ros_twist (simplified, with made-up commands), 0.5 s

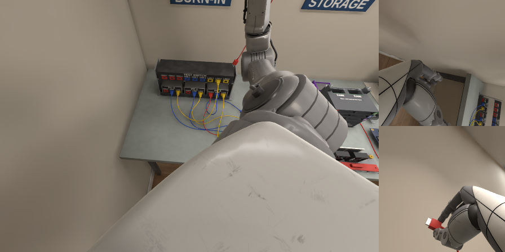R 366 -753 735, 53 -75 -40, -34 -62 71, 4, tips 17 37 133, 18 67 134, 7 49 68, -12 46 60. L 206 226 51, 33 -93 15, -67 -11 74, 104, tips 9 10 133, 25 -112 135, 6 -113 135, -11 -113 131. Base. Head -47 59. Camera 99 -51 751, 36 -38 -85, -73 -69 0

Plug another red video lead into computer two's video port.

right_twist: {linear: {x: 0.000, y: 0.000, z: 0.000}, angular: {x: 0.00, y: 0.00, z: 0.00}}
right_gripper: {position: 0.000}
right_thumb: {thumb_x: 0.002, thumb_y: 0.000, thumb_z: 0.000}
right_index: {index_x: 0.000, index_y: 0.000, index_z: 0.000}
right_middle: {middle_x: 0.000, middle_y: 0.000, middle_z: 0.000}
right_ring: {ring_x: 0.000, ring_y: 0.000, ring_z: 0.000}
left_twist: {linear: {x: 0.000, y: 0.000, z: 0.000}, angular: {x: 0.00, y: 0.00, z: 0.00}}
left_gripper: {position: 0.104}
left_thumb: {thumb_x: 0.000, thumb_y: 0.000, thumb_z: 0.000}
left_index: {index_x: 0.000, index_y: 0.000, index_z: 0.000}
left_middle: {middle_x: 0.000, middle_y: 0.000, middle_z: 0.000}
left_ring: {ring_x: 0.000, ring_y: 0.000, ring_z: 0.000}
cmd_vel: {linear: {x: 0.000, y: 0.000}, angular: {z: 0.000}}
head: {pan: 0.00, tilt: 0.00}
